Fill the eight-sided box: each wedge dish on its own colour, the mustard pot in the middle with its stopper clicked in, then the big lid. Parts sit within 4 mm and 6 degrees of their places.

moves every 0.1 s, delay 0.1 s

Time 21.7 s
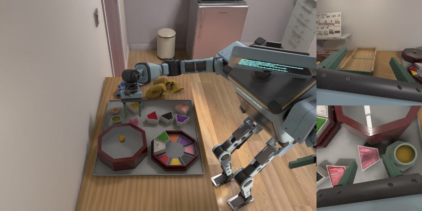C542 R463731479506586449401500488063e517700555 L598647341403506478480529594110e686713356

R500499499e498485506
Re498485505
Re499484506
Re498484504
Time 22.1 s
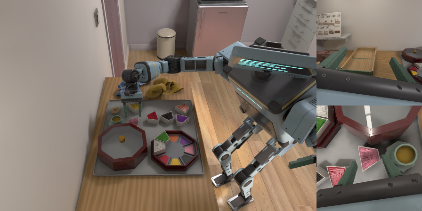C542 R463731479506586449401500488063e517695557 L598647341403506478480529594110e686713356

Re499485504
Re499485503
Re499485502
hold
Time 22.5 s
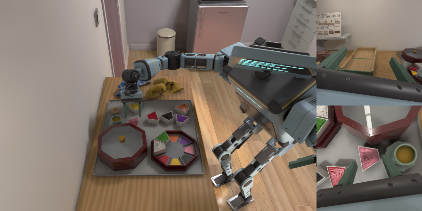C542 R463731479506586449401500488063e516688559 L598647341403506478480529594110e686713356

hold
hold
R501505497
R501510493
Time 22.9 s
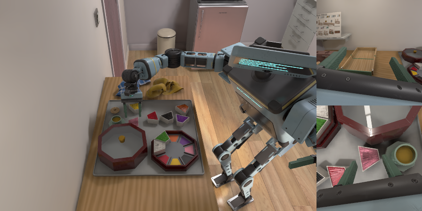C542 R463731479506586449401500488063e516686559 L598647341403506478480529594110e686713356

R501514490
R500516490
R501513493
R500507496
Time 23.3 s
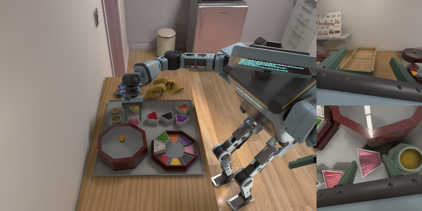C542 R463737476506586449401500488063e516689557 L598647340403506478480529594110e686713356

hold
hold
R500500500501500499488
hold
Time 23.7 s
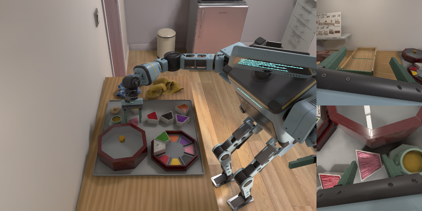C542 R463739475506586449401500488063e516689556 L598647341403506478480529594110e686713356

R500500500500500500500
hold
R500500500500500500495
hold
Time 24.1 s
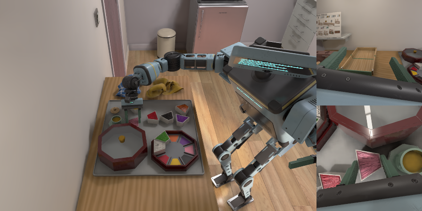C542 R463739475506586450401500488055e516689556 L598647341403506478480529594110e686713356

hold
R500494500
R500486500
R500474499
R501467500e499483501
R502464499e499482500
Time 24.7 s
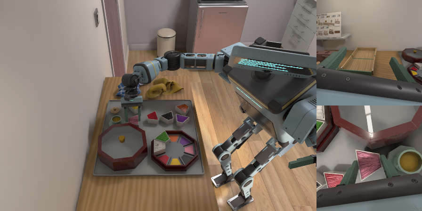C542 R463733475506586450401500488055e516687556 L598647341403506478480529594110e686713356

R506466497e500484501
R517475489
R529484482500501500500
R539492477
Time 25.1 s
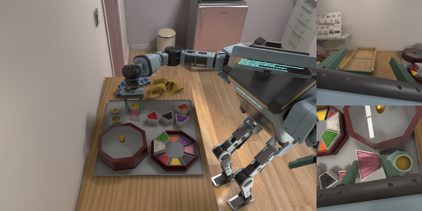C542 R467720472506586450401500488055e515680556 L598647341403506478480529594110e686713356

R544496475499501500500
R546500473499501499500
R545501473500502499500
R546503472e498495493
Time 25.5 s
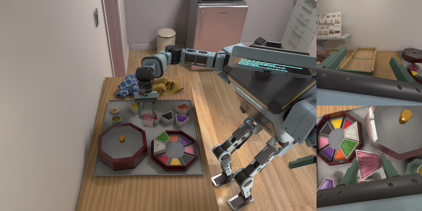C542 R485717462505586449400500490055e516680559 L598647341403506478480529594110e686713356

R546503472500501500500
R546504473499501500500
R546505473499501500500
R545507474500502500500
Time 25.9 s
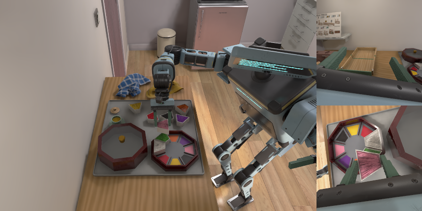C542 R505719451504586449400500492055e515678555 L598647340403506478480529594110e686713356

R546508473
R544509474500501500500
R542510475500501499500e498497470
R533508481
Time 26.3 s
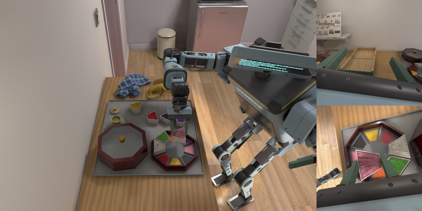C542 R525722440503586449400500494055e514678544 L598647340403506477480529594110e686713356

R522505487499501500500
R512504494
hold
hold
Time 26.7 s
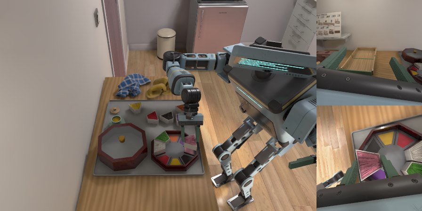C542 R536725434503586448400501496055e513678537 L598647340403506478480529594110e686713356

hold
hold
R499504500
R499509500
R500513500
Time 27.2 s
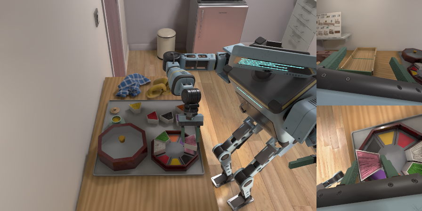C542 R535726434503586448400501495055e513678537 L598647340403506478480529594110e686713356

R500513500
R502512500
R503509500
R502508500
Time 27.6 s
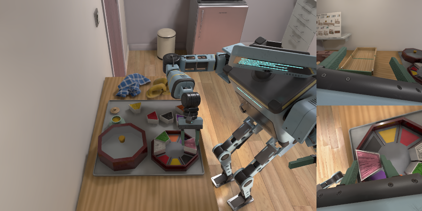C542 R536732434503586448400501495055e513682536 L598647341403506478480529594110e686713356

R501507500
R500506500
R500504500
R500502500
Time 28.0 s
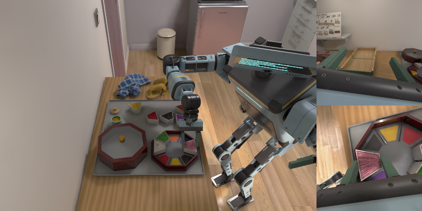C542 R536734434503586448400501496055e514684536 L598647341403506478480529594110e686713356

hold
hold
R500501500500500500510
R500501500500500500508
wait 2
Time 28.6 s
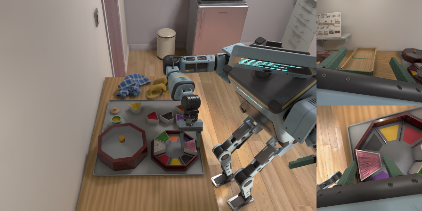C542 R536735434503586449400501495063e514684536 L598647341403506478480529594110e686713356

R500496501
R500488501
R500482508501498500500
R500479519501495500500
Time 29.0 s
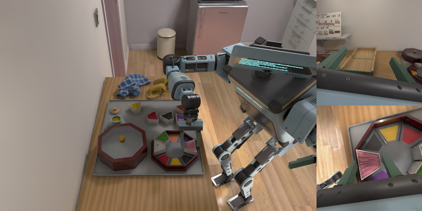C542 R536734434503586449400501495063e513683536 L598647340403506478480529594110e686713356

R499483534501491500500e502489534
R498489548501487500500e506493547
R498495556502484500500e510498553
R498497558502483500500
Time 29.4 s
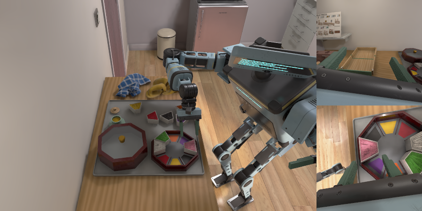C542 R535726447509586450401501483063e514679550 L598647340403506478480529594110e686713356

R498500558502483500500
R498501558502484501500
R498504558503484501500
R497506558503484500500
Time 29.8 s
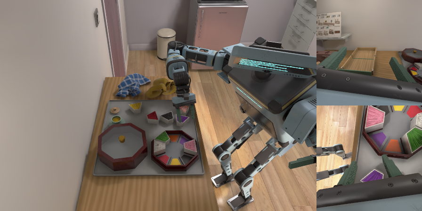C542 R534725472519587456408500460063e521680574 L598647340403506478480529594110e686713356

R497508558502484500500
R497509558502484501500
R498509551502486501500
R498508539502489501500
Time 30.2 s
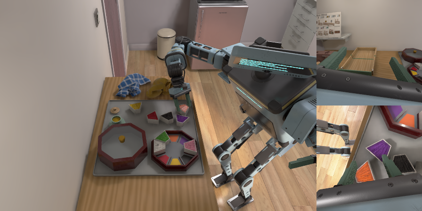C542 R532728497528589463420500440063e533682592 L598647341403506478480529594110e686713356

R498505524502493500500
R499502510501497500500
hold
hold
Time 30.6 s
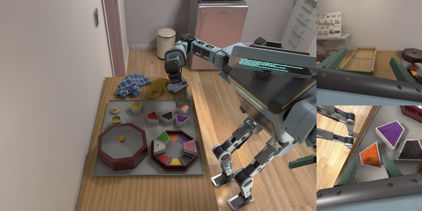C542 R531730508531589468427501432063e540682599 L598647341403506478480529594110e686713356

R502506498
R503511496500501500500
R504515494
R504516493e496500497
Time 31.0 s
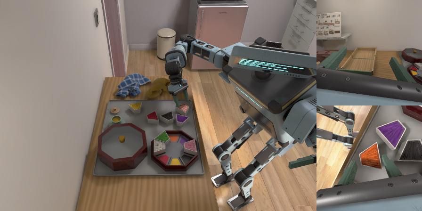C542 R532732507531590468427501432063e539683599 L598647341403506478480529594110e686713356

R504513495
R502507497
R502504499
hold
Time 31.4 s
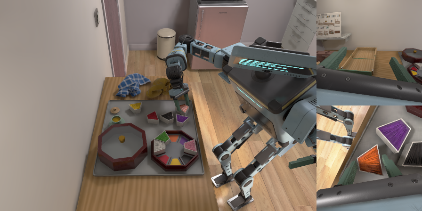C542 R534737505531590468427500432063e538683597 L598647340403506478480529594110e686713356

hold
R499500500500500500488
hold
R500500500
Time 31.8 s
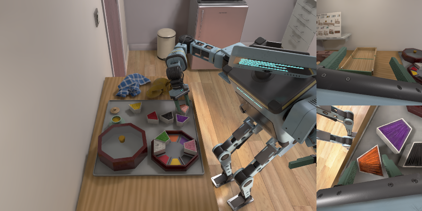C542 R534738505531590468427500432061e538683597 L598647341403506478480529594110e686713356

hold
hold
R500500500500501500494
hold
R500500500500500500500
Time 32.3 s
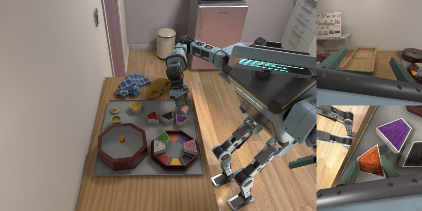C542 R534738505530590467426501433055e538683597 L598647341403506478480529594110e686713356

hold
R500498500
R500491500500501500500
R499483498500503500500
R498477493500507500500
R496475488500512500500
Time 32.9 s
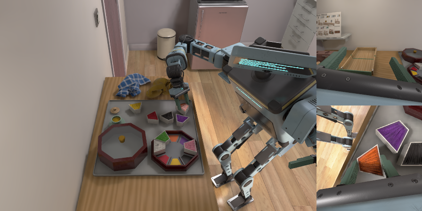C542 R534734505530590467425501434055e538682597 L598647341403506478480529594110e686713356

R495481484500516500500
R495490482500519500500
R494496482499520500500
R494498483499520500500
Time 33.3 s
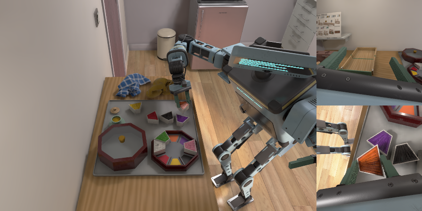C542 R532727499522590462412501452055e536681595 L598647340403506477480529594110e686713356

R494498483500520500500
R493498483500520500500
R494498482500519500500e489496487
R494499483500519500500e489494486
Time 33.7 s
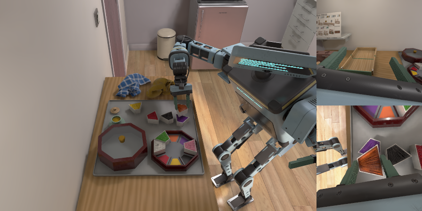C542 R530726492511590458403501477055e532681591 L598647341403506477480529594110e686713356

R494498483500520500500
R494498484500520500500
R494498484500520500500
R494498484500520500500
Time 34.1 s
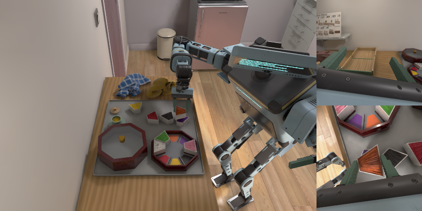C542 R527726484497590457400501509055e528679585 L598647341403506477480529594110e686713356

R494498484500520500500
R494498484500520500500
R494498484500520500500
R494498484500520500500
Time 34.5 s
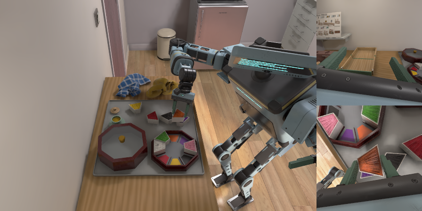C542 R524725477485590460407501537055e522678575 L598647341403506477480529594110e686713356

R494498485500520500500e489493472
R494498485500520500500
R494498485500520501500
R495500485500520500500
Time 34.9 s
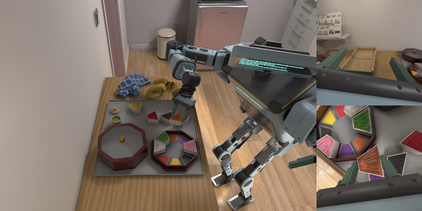C542 R522724470474591467422500563055e517676563 L598647341403506477480529594110e686713356

R495499485500520500500
R495499485500519500500
R495499485500519500500
R495500486500520500500
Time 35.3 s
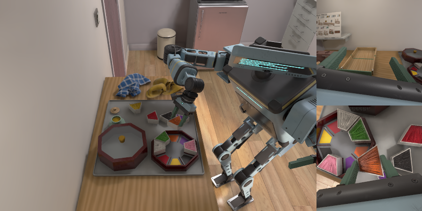C542 R520725464466591475441500581055e514676550 L598647340403506477480529594110e686713356

R495500486500520501500e498495469
R496501485500519501500
R496500485499519500500
R496501486499519500500
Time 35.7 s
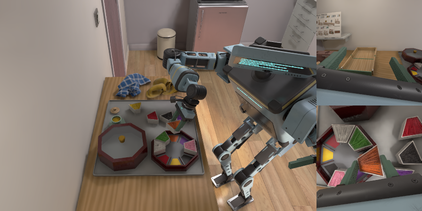C542 R518725457459591488470499595055e514675536 L598647341403506477480529594110e686713356

R496501489500516500500
R498501491500511500500
R499500496500506500500
R500499499
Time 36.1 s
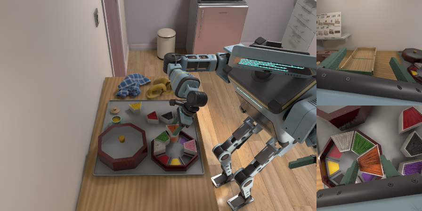C542 R516726453458591497492499600055e514675526 L598647340403506477480529594110e686713356

R500499500
hold
R500500500
R500504500
R500509500
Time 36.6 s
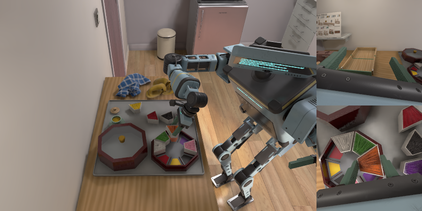C542 R516726452458591499495499600055e515675526 L598647340403506478480529594110e686713356

R500512500
R501513500
R501512502
R500510503
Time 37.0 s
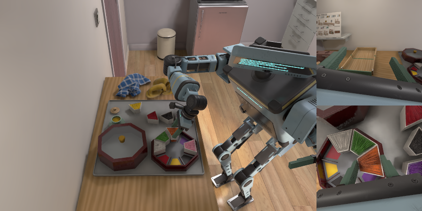C542 R516730452458591499495499600055e514678525 L598647340403506478480529594110e686713356

R500508502
R500507501
R500505500
R500504500
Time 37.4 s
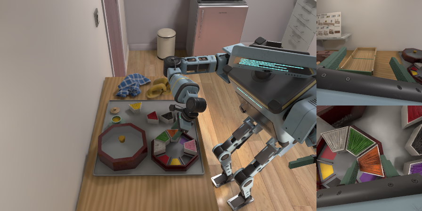C542 R516734453458591499495499600055e514680526 L598647341403506478480529594110e686713356

hold
hold
hold
R500501500500500500510
R500501500500500500508
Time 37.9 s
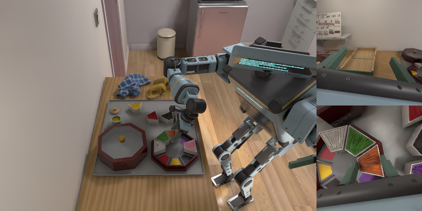C542 R516735453457590499495499600055e514681526 L598647341403506478480529594110e686713356

hold
hold
R500496500
R500490500e500491500
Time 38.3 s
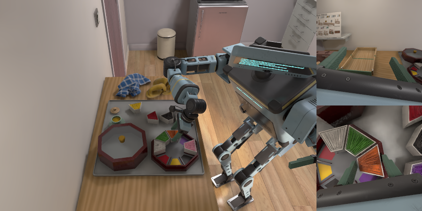C542 R516736453457590499495499600063e514681526 L598647341403506478480529594110e686713356

R502482504500501500500
R506477510500504500500
R512480522500508501500e500482510
R520490536500513501500e501472517 Le499500499
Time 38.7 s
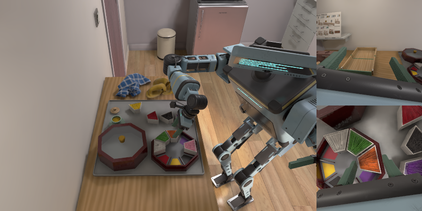C542 R517730454457590499496499600063e514677527 L598647340403506478480529594110e686713356

R525500546500517501500e503467520
R526507549500518500500e503475521
R523511544501516500500e501491517
R517511533501512500500e500502511
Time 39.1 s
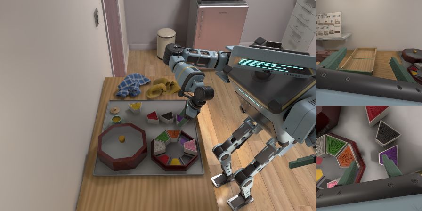C542 R526727472457590509519500598063e515665535 L598647341403506478480529594110e686713356

R510508519501507500500e499503507
R505504508
R502501502500501499500
hold
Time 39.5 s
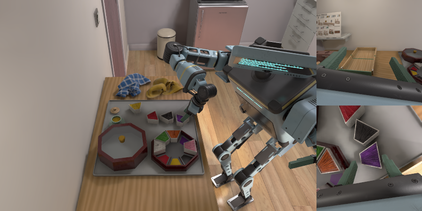C542 R531730482458590515531499595063e515666539 L598647341403506478480529594110e686713356

hold
R497505500
R495511501
R493515502
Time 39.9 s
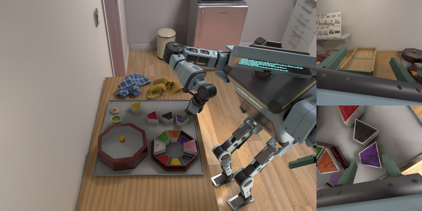C542 R531731482459590515531499595063e515666539 L598647341403506478480529594110e686713356

R492516503500501501500
R494512502
R496507501500500500500
R498503500
